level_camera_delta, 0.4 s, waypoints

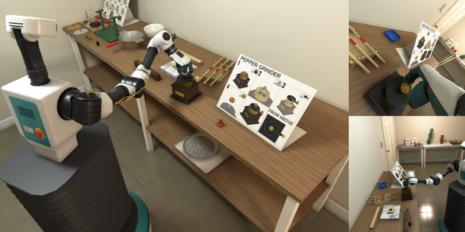R 1 759 1241, 0 100 0, 91 0 -40, 24, tips 8 27 124, 23 68 126, 6 63 124, -10 43 56, -22 41 51. Base. Camera 909, -5 65 76, 100 7 0

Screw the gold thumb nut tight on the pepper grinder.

R500470500500499500515t505493501i500506500m501510501r500498505l500499504 B500500500
